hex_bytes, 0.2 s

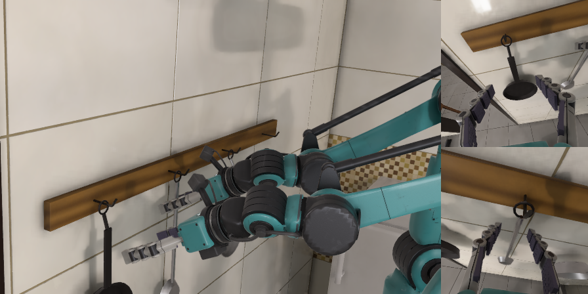R -68 461 1175, -74 51 43, 50 0 87, 60. L -99 444 910, -75 50 43, 50 1 87, 91. Camera 1949, 2 26 96, 100 -8 0

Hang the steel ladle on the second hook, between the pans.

7A180770380080080059D80080080080080080036E
